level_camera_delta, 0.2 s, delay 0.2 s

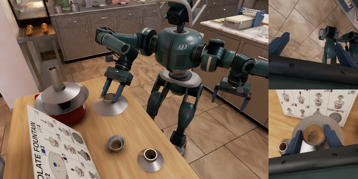R -113 427 549, -40 64 -65, -85 1 53, 53. L 416 517 592, 0 100 0, -83 0 56, 110. Base. Camera 668, -1 58 81, 100 2 0

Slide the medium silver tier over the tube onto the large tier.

R434433542500512500496 L500500500 B500500500
